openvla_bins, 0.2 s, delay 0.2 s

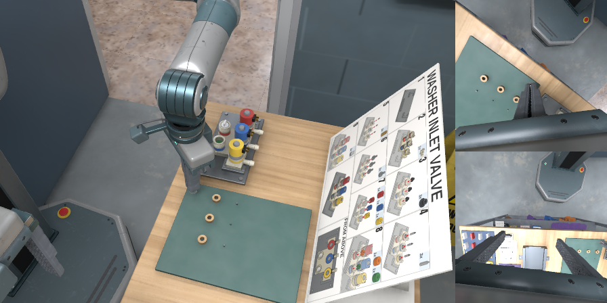R -258 205 526, 0 63 78, 36 -72 59, 128. L -74 68 900, 0 63 78, -50 -67 55, 3. Camera 776, 0 -63 -78

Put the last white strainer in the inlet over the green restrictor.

128 128 128 128 128 128 255 128 123 122 128 128 128 0
